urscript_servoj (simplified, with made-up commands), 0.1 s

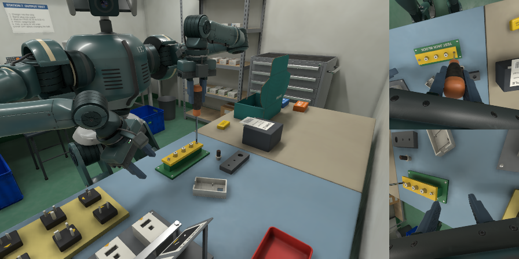R joints 80 63 -85 125 -82 63 38, 370 -140 88, 3 49 -87, 36 -82 -45, 56. L joints 103 35 -82 118 -72 98 -119, 349 95 206, 0 -1 -100, 42 91 -1, 29. Torso joints 344. Base. Camera 775 -405 413, -59 68 -43, 76 65 -1
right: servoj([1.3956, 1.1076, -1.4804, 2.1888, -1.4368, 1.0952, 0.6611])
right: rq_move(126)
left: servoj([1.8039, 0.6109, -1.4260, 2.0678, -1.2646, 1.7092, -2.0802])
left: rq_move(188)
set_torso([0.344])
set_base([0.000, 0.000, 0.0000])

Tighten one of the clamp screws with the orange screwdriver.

right: servoj([1.3962, 1.1075, -1.4799, 2.1884, -1.4360, 1.0960, 0.6609])
left: servoj([1.8587, 0.6102, -1.4688, 2.0541, -1.2279, 1.6877, -1.7702])
left: rq_move(255)
